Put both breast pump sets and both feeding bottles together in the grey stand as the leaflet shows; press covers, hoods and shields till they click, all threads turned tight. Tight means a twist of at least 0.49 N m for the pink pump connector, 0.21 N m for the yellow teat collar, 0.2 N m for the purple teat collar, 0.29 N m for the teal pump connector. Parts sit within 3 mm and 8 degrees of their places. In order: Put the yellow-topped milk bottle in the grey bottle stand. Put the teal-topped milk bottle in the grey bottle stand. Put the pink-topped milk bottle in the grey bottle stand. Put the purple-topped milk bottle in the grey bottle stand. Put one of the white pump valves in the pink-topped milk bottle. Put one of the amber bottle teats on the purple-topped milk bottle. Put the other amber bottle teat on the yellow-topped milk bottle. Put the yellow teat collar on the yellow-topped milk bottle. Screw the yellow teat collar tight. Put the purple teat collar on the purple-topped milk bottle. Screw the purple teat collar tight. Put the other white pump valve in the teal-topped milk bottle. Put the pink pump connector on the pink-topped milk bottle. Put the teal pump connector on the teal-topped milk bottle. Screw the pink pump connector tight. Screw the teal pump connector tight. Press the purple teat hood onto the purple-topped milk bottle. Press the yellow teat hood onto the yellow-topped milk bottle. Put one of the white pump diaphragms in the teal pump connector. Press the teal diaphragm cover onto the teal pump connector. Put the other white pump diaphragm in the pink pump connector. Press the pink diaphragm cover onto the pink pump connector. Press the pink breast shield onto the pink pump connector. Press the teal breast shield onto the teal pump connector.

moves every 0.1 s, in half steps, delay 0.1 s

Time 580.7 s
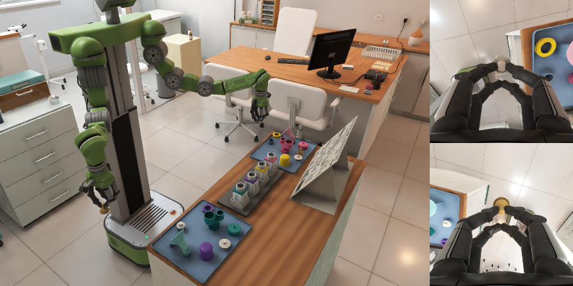C533 R397693459500600500405500532005t518490646i518511646m482504646r482493646e376652529 L557714649500600500566500425011t519513646i518487646m482496646r482507646e481665654

B481523490
B489514494
B497505499
B503502507
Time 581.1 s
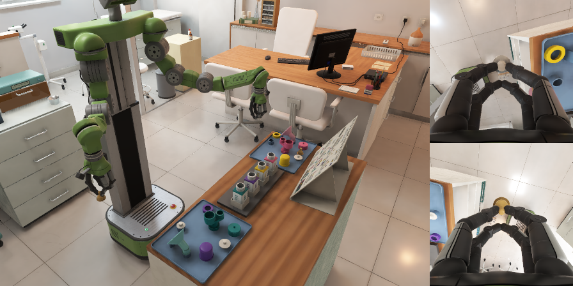C533 R391693472500600500406500535005t518490646i518511646m482504646r482493646e372652542 L556714657500600500564500423011t519513646i518487646m482496646r482507646e481664664

B509505517
B514510528
B519514539
B523518549
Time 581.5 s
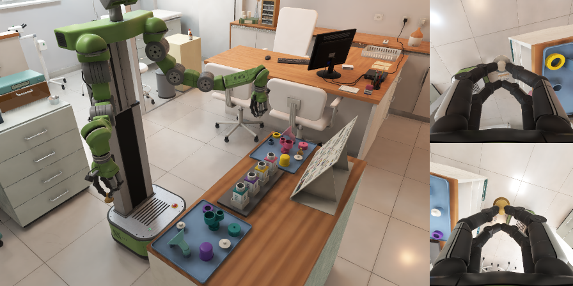C533 R402694471500600500405500531005t518490646i518511646m482504646r482493646e380652543 L558713663501600501567500426011t519513646i518487646m482496646r482507646e483664669

B528521557
B531523564
B534526570
B536528576
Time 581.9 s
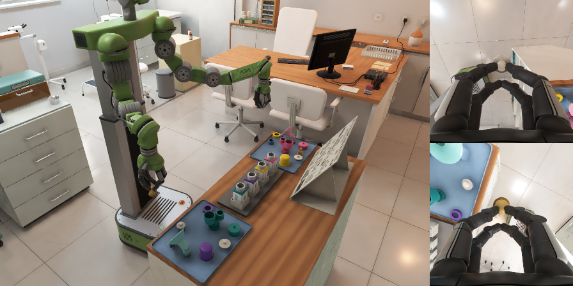C533 R444694480500600500401500515005t518490646i518511646m482504646r482493646e410652546 L567714696500600500578500438011t519513646i518487646m482496646r482507646e492664688

B537529579
B538529580
B538530581
B538530580
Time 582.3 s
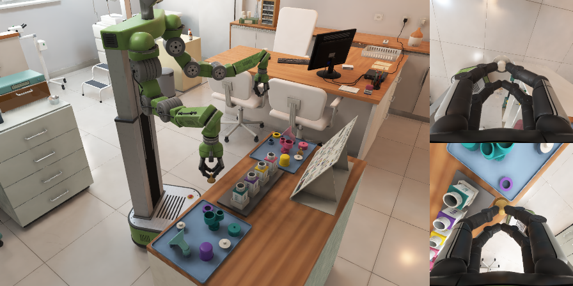C533 R499694502500600500400500492005t518490646i518511646m482504646r482493646e451652559 L570714740500600500590500457011t519513646i518487646m482496646r482507646e498665716

B536528576
B534526572
B531524566
B528521558
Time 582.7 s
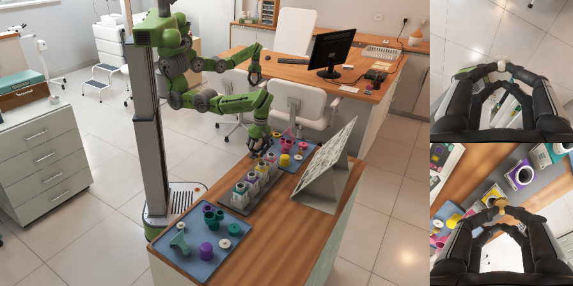C533 R547694537500600500405500469005t518490646i518511646m482504646r482493646e487652581 L562714785500600500598500479011t519513646i518487646m482496646r482507646e497665744

B524518549
B519514540
B515511531
B510507520
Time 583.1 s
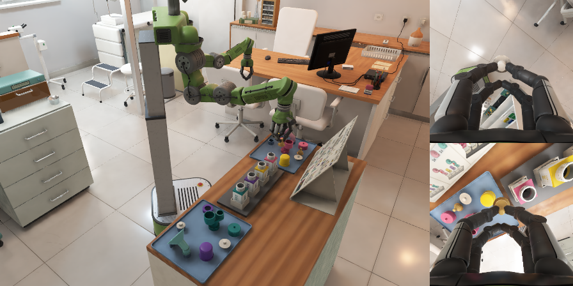C533 R574693566500600500411500455005t518490646i518511646m482504646r482493646e508652600 L551714813500600500600500494011t519513646i518487646m482496646r482507646e493665763

B504503509
hold
hold
hold
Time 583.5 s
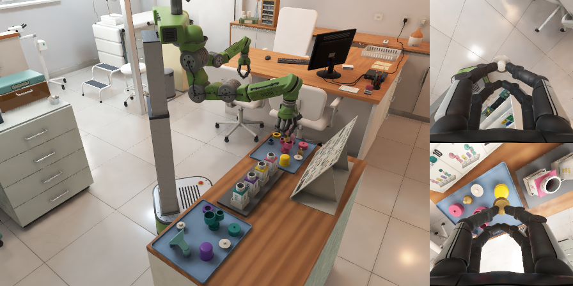C533 R580694574500600500412500452005t518490646i518511646m482504646r482493646e513652606 L547714820500600500600500498011t519513646i518487646m482496646r482507646e492665767

hold
hold
hold
hold
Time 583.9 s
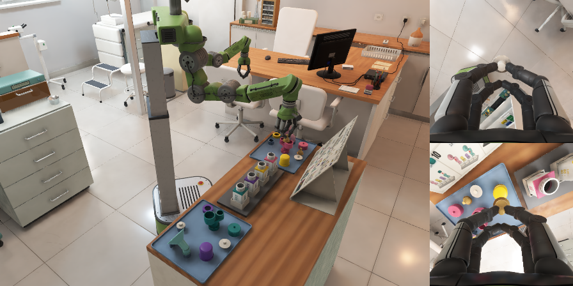C533 R580694573500600500412500452005t518490646i518511646m482504646r482493646e513652605 L547714819500600500600500498011t519513646i518487646m482496646r482507646e492665767

hold
hold
R487498486 L503490495
R474500471 L511482488
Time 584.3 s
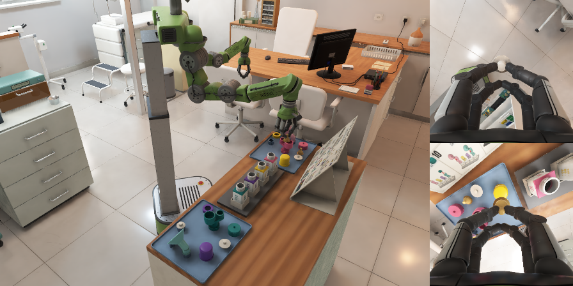C533 R580694573500600500412500452005t518490646i518511646m482504646r482493646e513652605 L547714819500600500600500498011t519513646i518487646m482496646r482507646e492665767

R451500447500502500500 L521472483
R430500425 L524466479
R418498407500502500500 L519468482
R412498400500504500500 L512478486
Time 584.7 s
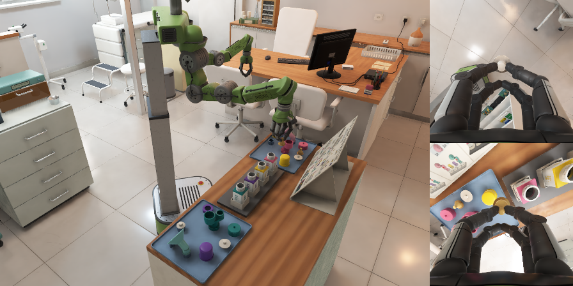C533 R571694563500600500412500453005t518490646i518511646m482504646r482493646e507652602 L552709816500600500600500498011t519513646i518487646m482496646r482507646e494662766

R410498399500504502500
R411500403500504502500
R413498402 L498500501
R415498404500502502500
